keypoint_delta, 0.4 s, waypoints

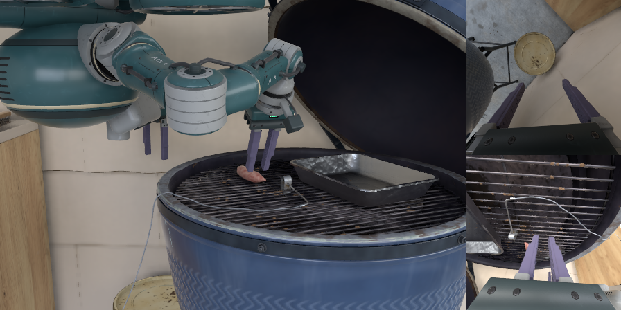R 49 227 917, -14 90 42, -95 0 -32, 20. L -232 315 1413, 0 100 0, -67 0 74, 80. Camera 1142, 0 22 98, 100 0 0

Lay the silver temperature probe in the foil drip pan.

R589529525498501501498500501 L500501500
